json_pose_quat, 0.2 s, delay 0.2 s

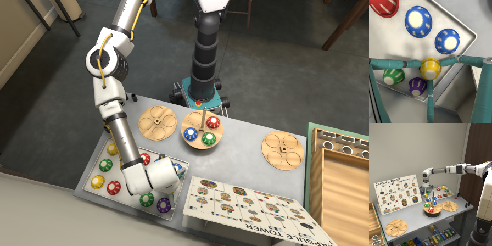R 638 -365 -4, 0 0 -100, 54 84 0, 49, tips 0 -30 169, 27 16 170, -27 16 170. Base. Camera 764 -328 879, -40 10 -91, 27 96 -1
{"arm": {"position": [0.638, -0.365, -0.004], "rotation": [0.002, 0.281, 0.960, -0.002], "gripper": 0.049, "thumb": [0.000, -0.030, 0.169], "index": [0.027, 0.016, 0.170], "middle": [-0.027, 0.016, 0.170]}, "base": [0.000, 0.000, 0.000]}

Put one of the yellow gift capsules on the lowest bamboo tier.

{"arm": {"position": [0.638, -0.365, 0.010], "rotation": [0.001, 0.281, 0.960, -0.002], "gripper": 0.034, "thumb": [0.000, -0.023, 0.166], "index": [0.017, 0.010, 0.166], "middle": [-0.016, 0.010, 0.165]}}
